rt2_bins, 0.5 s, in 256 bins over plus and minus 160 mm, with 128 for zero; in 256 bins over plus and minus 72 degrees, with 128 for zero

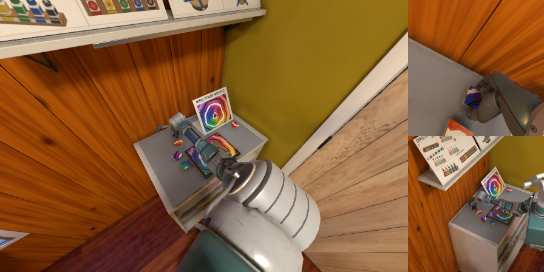R 616 -434 886, 1 -1 -100, 88 -48 2, 31, tips 15 15 124, 15 78 125, 6 43 74, -10 40 66, -22 39 60. Base. Head -53 49. Camera 101 -67 1557, 39 -52 -76, -80 -60 0

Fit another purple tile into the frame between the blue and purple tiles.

0 128 128 131 128 128 128 222 129 135 127 129 121 127 128 127 126 128 128 126 129 129 126 128 128 128 128 128
